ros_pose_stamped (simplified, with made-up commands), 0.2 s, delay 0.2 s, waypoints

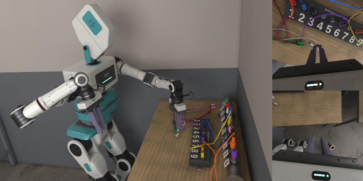R 335 -361 1049, 25 0 -97, 0 -100 0, 27. L 585 15 880, 2 2 -100, 66 -75 0, 12. Base. Camera 1005 -1170 1659, -46 80 -39, 89 45 -11
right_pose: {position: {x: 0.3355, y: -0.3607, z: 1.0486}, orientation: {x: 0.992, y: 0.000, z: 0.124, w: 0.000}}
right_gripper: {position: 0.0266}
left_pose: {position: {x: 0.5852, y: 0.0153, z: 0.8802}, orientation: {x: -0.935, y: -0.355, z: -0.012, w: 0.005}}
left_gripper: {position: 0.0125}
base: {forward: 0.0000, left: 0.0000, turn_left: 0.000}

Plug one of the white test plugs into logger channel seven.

right_pose: {position: {x: 0.3355, y: -0.3607, z: 1.0486}, orientation: {x: 0.992, y: -0.001, z: 0.127, w: 0.001}}
left_pose: {position: {x: 0.6113, y: -0.0056, z: 0.8829}, orientation: {x: -0.955, y: -0.274, z: -0.109, w: 0.028}}
left_gripper: {position: 0.0002}
base: {forward: 0.0001, left: 0.0001, turn_left: 0.000}
